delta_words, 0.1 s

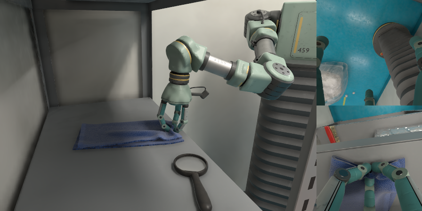R 48 310 642, -9 100 -1, -33 -4 -94, 5, tips 0 -5 147, 8 8 147, -13 8 146. L 564 124 475, 0 100 0, -90 0 44, 142, tips 0 82 147, 71 -41 147, -71 -41 147. Camera 1275, 0 34 94, 100 0 0

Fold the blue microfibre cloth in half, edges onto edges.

R left 4 up 9 near 1 tipaway 0 close 5t500515492i483487488m516490491
